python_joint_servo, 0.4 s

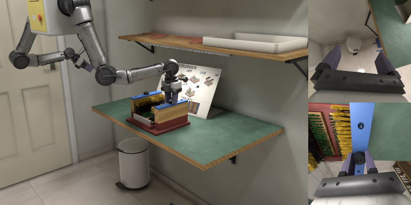R joints 7 15 38 87 8 -101 129, 358 -557 155, 0 0 -100, 22 -97 0, 29. L joints -33 13 10 126 -143 48 -28, 318 288 205, 72 -26 -65, -34 -94 0, 92. Torso joints 607. Base. Camera -617 -1698 638, 57 76 -31, 79 -61 -3
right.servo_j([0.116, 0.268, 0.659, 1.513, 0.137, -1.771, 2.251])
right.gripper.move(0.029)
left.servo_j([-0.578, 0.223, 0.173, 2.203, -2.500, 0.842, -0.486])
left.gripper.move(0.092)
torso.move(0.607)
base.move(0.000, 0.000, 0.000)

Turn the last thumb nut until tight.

right.servo_j([0.121, 0.262, 0.668, 1.513, 0.126, -1.773, 2.279])
right.gripper.move(0.050)
